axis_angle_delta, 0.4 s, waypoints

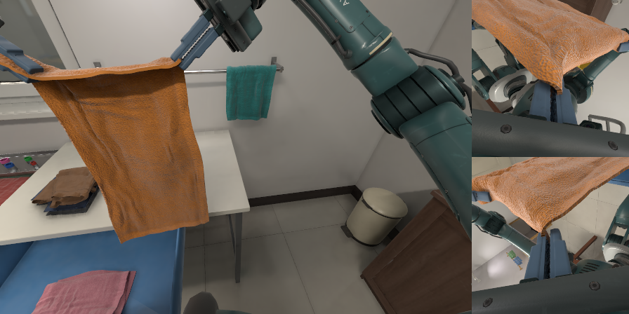R 438 19 1287, -27 73 -63, 5 -64 -77, 3. L 437 231 1278, -25 -73 -63, -2 -65 76, 3. Base. Camera 115 -13 1337, 79 -12 -60, -15 -99 0

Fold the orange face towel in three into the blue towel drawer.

right position: 0.0 0.0 0.0; rotation: -0.56 0.65 -0.51 0.1; gripper: 0.0
left position: 0.0 0.0 0.0; rotation: 0.03 0.73 0.68 0.1; gripper: 0.0
base: -0.5 6.9 -0.2
